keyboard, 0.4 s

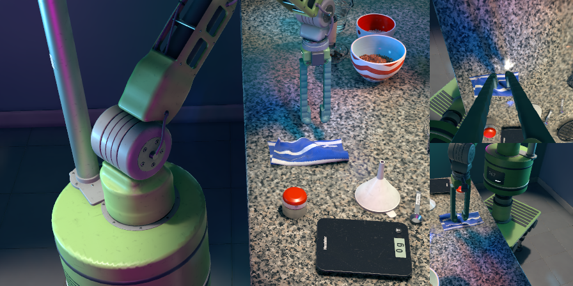R 226 1233 1569, 4 100 -6, 100 -4 5, 25. Camera 2232, -3 64 76, 100 4 0

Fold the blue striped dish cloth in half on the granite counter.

> d25 f15 s19 i15 e4 j2
